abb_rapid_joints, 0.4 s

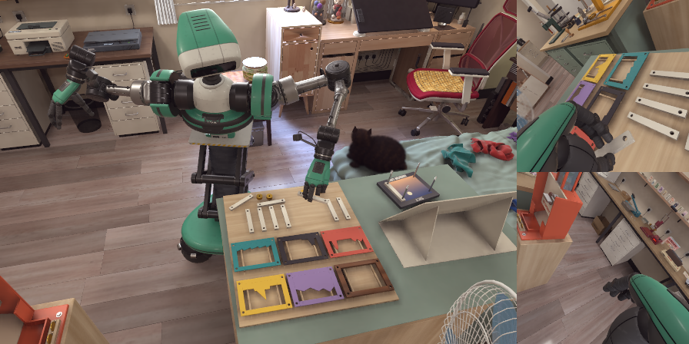R joints 133 102 -72 128 -100 115 -126, 327 -449 309, 0 0 -100, 76 -65 0, 96, tips 15 -12 123, 21 106 124, 4 106 125, -13 107 122, -28 104 102. L joints 51 113 -46 122 105 -40 -2, 435 400 115, 1 -1 -100, -96 27 -1, 12, tips 15 -33 124, 23 -59 125, 6 -60 125, -10 -43 56, -22 -42 51. Torso joints 191. Base. Camera 1248 295 925, -75 -7 -66, -9 100 0
T_ROB_R: MoveAbsJ [132.6,101.6,-71.7,127.5,-100.1,115.4,-126.0], vmax, fine, tool0;
T_ROB_R: g_MoveTo 96.0;
T_ROB_R: Set_thumb [15.0,-12.1,123.1];
T_ROB_R: Set_index [21.1,105.7,124.2];
T_ROB_R: Set_middle [4.0,106.3,125.3];
T_ROB_R: Set_ring [-12.5,106.7,121.6];
T_ROB_R: Set_little [-28.1,104.4,102.2];
T_ROB_L: MoveAbsJ [51.0,113.3,-46.1,121.9,105.4,-40.3,-2.4], vmax, fine, tool0;
T_ROB_L: g_MoveTo 11.7;
T_ROB_L: Set_thumb [14.7,-32.5,123.8];
T_ROB_L: Set_index [23.5,-58.8,125.2];
T_ROB_L: Set_middle [6.0,-59.7,124.6];
T_ROB_L: Set_ring [-10.0,-42.7,56.0];
T_ROB_L: Set_little [-21.9,-42.0,50.7];
Set_torso [191.2];
Set_base [0.0,0.0,0.0];

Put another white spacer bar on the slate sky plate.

T_ROB_R: MoveAbsJ [132.6,101.7,-71.8,127.6,-100.2,115.3,-126.0], vmax, fine, tool0;
T_ROB_R: Set_thumb [14.9,-12.0,123.1];
T_ROB_R: Set_middle [3.9,106.3,125.3];
T_ROB_L: MoveAbsJ [49.1,125.4,-51.7,116.9,101.8,-35.4,16.4], vmax, fine, tool0;
T_ROB_L: g_MoveTo 0.0;
T_ROB_L: Set_thumb [15.9,-41.8,121.2];
T_ROB_L: Set_index [22.6,-53.4,124.1];
T_ROB_L: Set_middle [5.5,-55.4,123.4];
T_ROB_L: Set_ring [-10.1,-42.9,55.9];
T_ROB_L: Set_little [-21.6,-42.0,50.6];
Set_base [0.2,0.0,0.0];
